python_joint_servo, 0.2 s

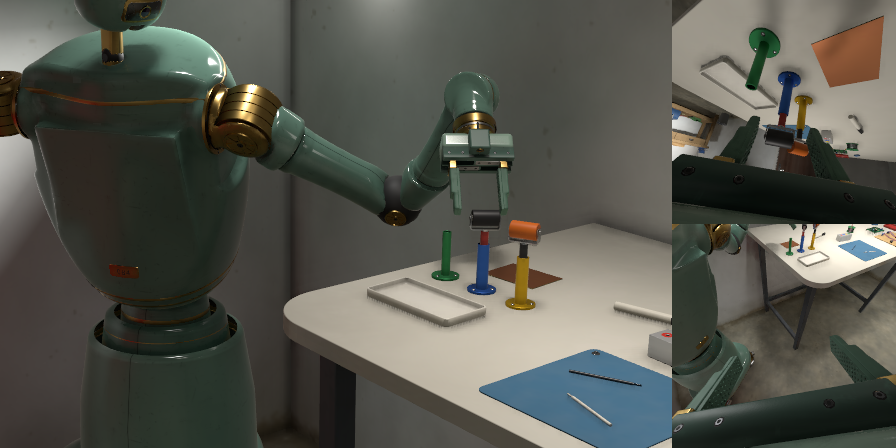R joints 92 29 -39 97 -101 114 -92, 509 -54 203, -28 76 -58, 84 49 23, 110. L joints -20 43 101 111 -142 122 122, 266 671 119, 69 23 -69, -31 95 0, 60. Torso joints 126. Camera 1919 952 561, -92 -29 -27, -30 95 1
right.servo_j([1.614, 0.498, -0.674, 1.696, -1.758, 1.992, -1.598])
right.gripper.move(0.110)
left.servo_j([-0.348, 0.746, 1.758, 1.941, -2.478, 2.126, 2.136])
left.gripper.move(0.060)
torso.move(0.126)

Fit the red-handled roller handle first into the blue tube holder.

left.servo_j([-0.451, 0.763, 1.915, 1.938, -2.436, 2.224, 2.101])
